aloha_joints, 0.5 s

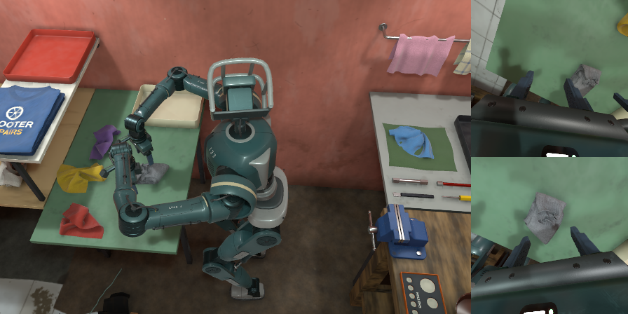R joints 88 32 -88 101 88 -91 23, 448 -105 922, 0 -1 -100, 72 -69 0, 80. L joints 106 27 -101 100 103 -84 91, 442 77 973, 0 0 -100, 35 -94 0, 61. Torso joints 362. Base. Camera -42 918 2274, 6 -61 -79, -100 -8 -1
[1.842, 0.475, -1.767, 1.750, 1.794, -1.459, 1.594, 0.55, 1.528, 0.558, -1.538, 1.768, 1.536, -1.596, 0.404, 0.73, 0.362, 0.000, 0.000, 0.000]

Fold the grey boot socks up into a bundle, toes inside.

[1.837, 0.474, -1.771, 1.751, 1.788, -1.454, 1.595, 0.55, 1.519, 0.529, -1.555, 1.752, 1.519, -1.574, 0.665, 0.87, 0.365, 0.000, 0.000, 0.000]
